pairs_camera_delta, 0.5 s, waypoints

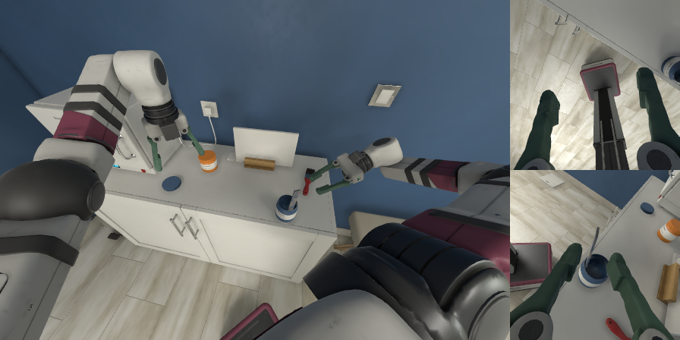R 199 43 540, -85 47 23, -23 -73 65, 35. L -205 -34 464, 0 70 71, 84 -39 39, 100. Camera 1475, 0 -70 -71

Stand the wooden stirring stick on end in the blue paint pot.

R: position x=+21 y=-12 z=-6 rotation rx=+0.0 ry=-0.2 rz=+0.1 | L: position x=+0 y=+0 z=+0
